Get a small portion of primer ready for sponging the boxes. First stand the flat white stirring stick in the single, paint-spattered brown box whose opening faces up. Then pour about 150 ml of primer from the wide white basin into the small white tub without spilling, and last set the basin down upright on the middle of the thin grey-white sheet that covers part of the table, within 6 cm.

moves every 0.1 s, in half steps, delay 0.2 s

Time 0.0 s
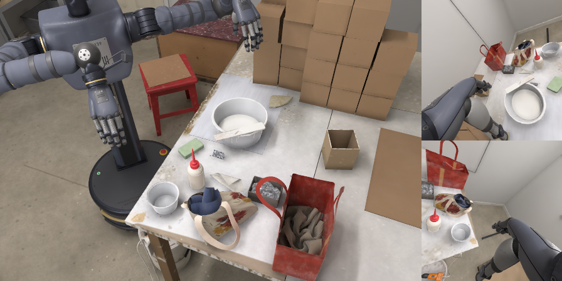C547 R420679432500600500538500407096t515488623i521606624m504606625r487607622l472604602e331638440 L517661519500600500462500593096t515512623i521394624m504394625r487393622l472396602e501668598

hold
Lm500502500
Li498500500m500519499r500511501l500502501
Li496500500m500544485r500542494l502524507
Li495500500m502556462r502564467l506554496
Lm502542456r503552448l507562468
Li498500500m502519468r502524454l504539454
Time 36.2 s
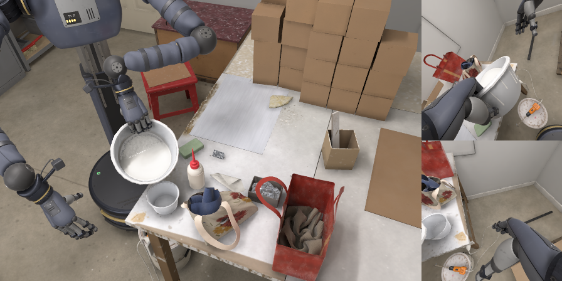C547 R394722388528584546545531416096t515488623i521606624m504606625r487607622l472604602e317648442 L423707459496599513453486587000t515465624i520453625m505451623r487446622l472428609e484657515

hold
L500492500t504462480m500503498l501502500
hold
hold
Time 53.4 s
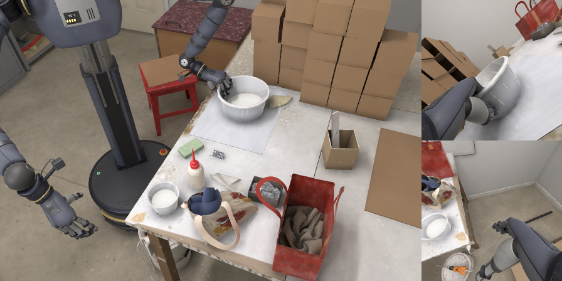C547 R394722388528584546545531416096t515488623i521606624m504606625r487607622l472604602e317648442 L500744546542589482421546541000t515465624i521453624m505450624r488447622l473435609e502647579

hold
hold
L500500500500500500500t502481493i498514493m500501500r500502499
Lt501500500i500501500m500501500r500501500
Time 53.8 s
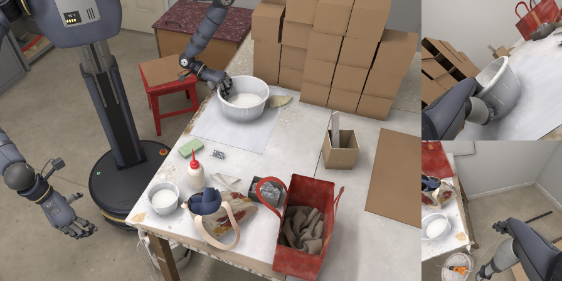C547 R394722388528584546545531416096t515488623i521606624m504606625r487607622l472604602e317648442 L500744546542589482421546541000t515465624i521453624m505450624r488447622l473435609e502647579

Lt500501500i500498500m500498500r500498500l500498500
Lt500502500i500496501m500497500r500497500l500497500
L498500501t500502499i500494500m500495500r500495500l500496500
Lt501505500i501486501m500490501r500491500l499492500
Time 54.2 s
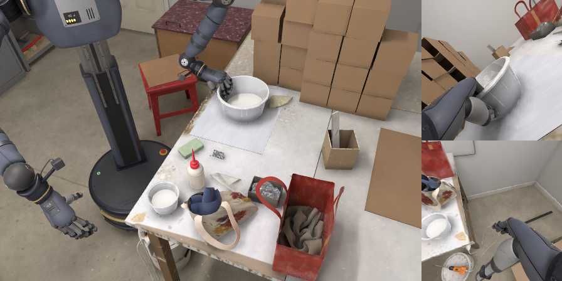C547 R394722388528584546545531416096t515488623i521606624m504606625r487607622l472604602e317648442 L501744546542589482421545542003t515469625i521451625m505450624r488446622l473434609e502647579

Lt501513499i500481498m500483501r500486500l500485500
Lt500520500i500476500m500480501r500484500l500481500
Li499478500m500479501r500481500l501484500
Lt500509500m499485500r500485500l500493500
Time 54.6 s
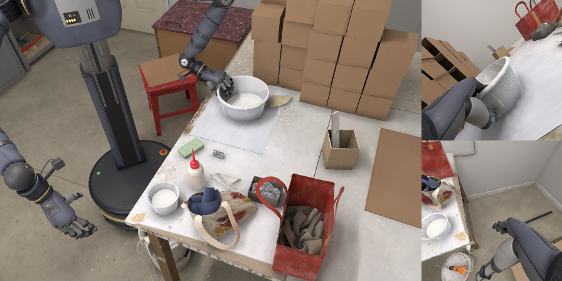C547 R394722388528584546545531416096t515488623i521606624m504606625r487607622l472604602e317648442 L500744546542589482421546541026t515477624i522436625m505436625r488435622l473422609e502647579

Lt500502500
Li500498500l499501500
Lm500499500l499502500
hold
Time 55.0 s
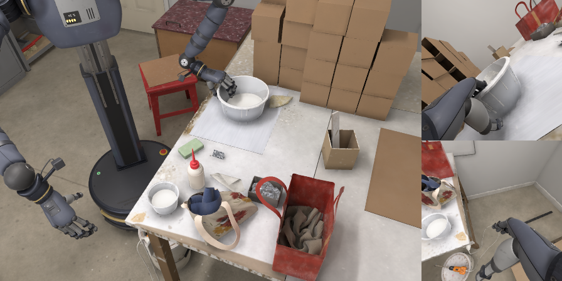C547 R394722388528584546545531416096t515488623i521606624m504606625r487607622l472604602e317648442 L500744546542589482421546541056t515489624i521418625m504418625r488418622l473411609e502647579

L500498500l500502500
L498494501503500501500l501503500
L496482502
L495466503
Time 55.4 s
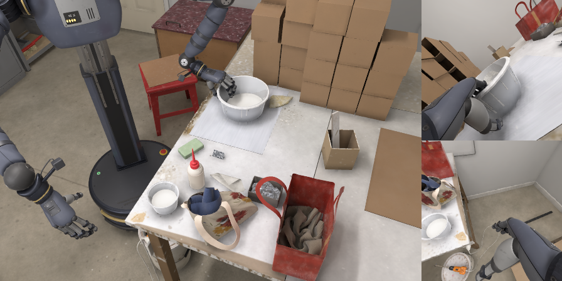C547 R394722388528584546545531416096t515488623i521606624m504606625r487607622l472604602e317648442 L500744546542589482421546541056t515489624i521418625m504418625r488417622l472413609e502647579

L493450504
L493440504
L496436502
L503436496
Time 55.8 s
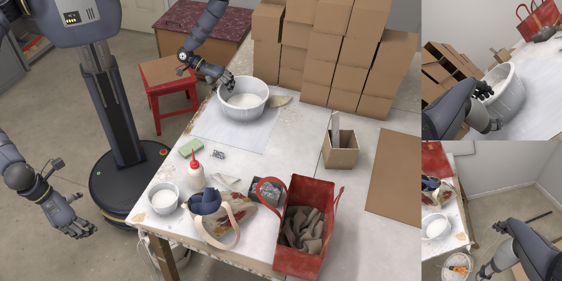C547 R394722388528584546545531416096t515488623i521606624m504606625r487607622l472604602e317648442 L499737547542589483421545542056t515489624i521418625m504418625r488417622l473416609e503642581

L518436486
L534436475
L547440469
L550448467
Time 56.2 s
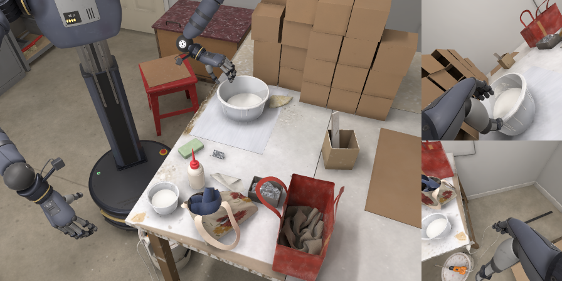C547 R394722388528584546545531416096t515488623i521606624m504606625r487607622l472604602e317648442 L501721545542589483421545542056t515489624i521418625m504418625r488417622l473416609e505630587

L543460470
L529472478
L514484488
L505494497
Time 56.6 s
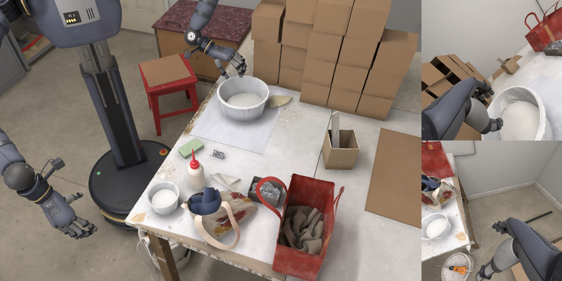C547 R394722388528584546545531416096t515488623i521606624m504606625r487607622l472604602e317648442 L511711538542589483421545542056t515489624i521418625m504418625r488417622l473416609e503617593

hold
hold
hold
hold
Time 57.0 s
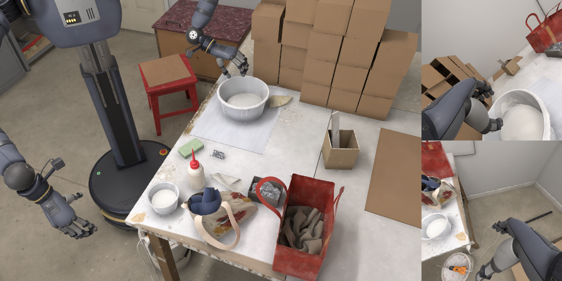C547 R394722388528584546545531416096t515488623i521606624m504606625r487607622l472604602e317648442 L512710537542589483421545542056t515489624i521418625m504418625r488417622l473416609e503615594

hold
hold
hold
hold
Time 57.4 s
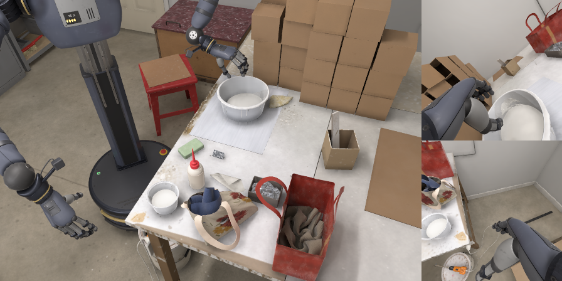C547 R394722388528584546545531416096t515488623i521606624m504606625r487607622l472604602e317648442 L512710537542589483421545542056t515489624i521418625m504418625r488417622l473416609e503615594

hold
hold
hold
hold
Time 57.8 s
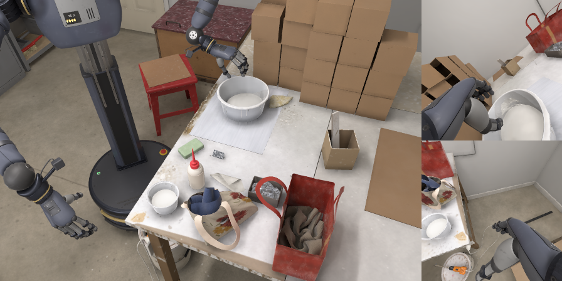C547 R394722388528584546545531416096t515488623i521606624m504606625r487607622l472604602e317648442 L512710537542589483421545542056t515489624i521418625m504418625r488417622l473416609e503615594

hold
hold
hold
hold
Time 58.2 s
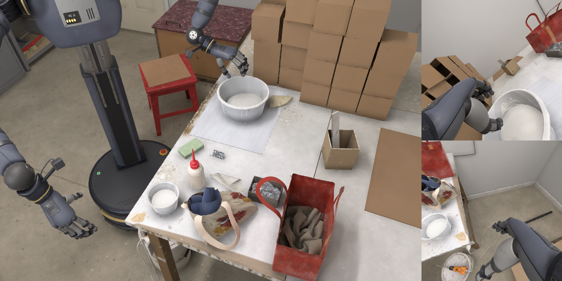C547 R394722388528584546545531416096t515488623i521606624m504606625r487607622l472604602e317648442 L512710537542589483421545542056t515489624i521418625m504418625r488417622l473416609e503615594

done
